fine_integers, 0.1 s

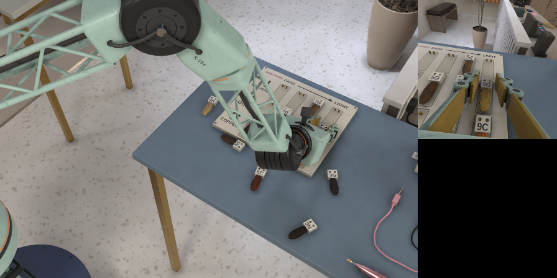R 651 827 39, 0 83 -56, 100 0 0, 40. Camera 914 -45 1082, -38 49 -78, 81 58 -3
65087,82651,3901,-16300,-16298,-8691,3982

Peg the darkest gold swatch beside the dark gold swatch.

65080,82648,4070,-16321,-16281,-8676,4163
